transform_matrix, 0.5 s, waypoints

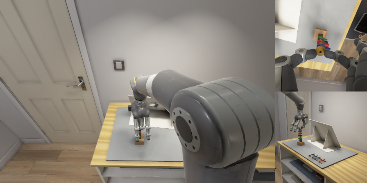R 475 226 1000, -2 0 -100, -95 -31 2, 17, tips 0 -23 158, 30 95 176, 0 18 161, -30 95 176. Base. Camera 26 170 1574, 80 12 -59, 16 -99 0
matrix: 0.305 -0.952 -0.017 0.475 -0.952 -0.305 -0.002 0.226 -0.003 0.017 -1.000 1.000; gripper: 0.017; thumb: 0.000 -0.023 0.158; index: 0.030 0.095 0.176; middle: 0.000 0.018 0.161; ring: -0.030 0.095 0.176
base: 0.000 0.000 0.000

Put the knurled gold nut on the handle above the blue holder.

matrix: 0.541 -0.841 -0.016 0.475 -0.841 -0.541 -0.007 0.226 -0.002 0.017 -1.000 1.002; gripper: 0.022; thumb: 0.000 -0.026 0.158; middle: 0.000 0.021 0.161
